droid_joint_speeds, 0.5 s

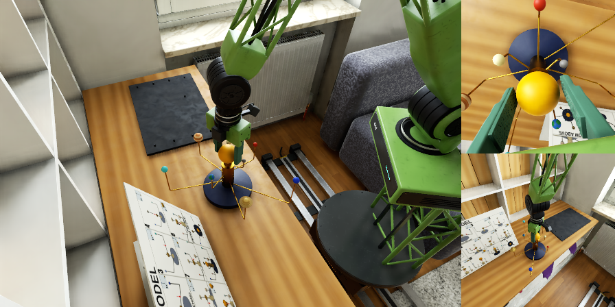R joints -19 31 124 0 25 -39, 658 201 162, 0 0 -100, -84 54 0, 61. Torso joints 636. Base. Camera 581 738 786, 9 -66 -75, -99 -14 1

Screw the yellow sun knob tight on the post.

[0.00, 0.00, 0.00, 0.00, 0.00, -1.52, 0.42, 0.000, 0.000, 0.000, 0.000]
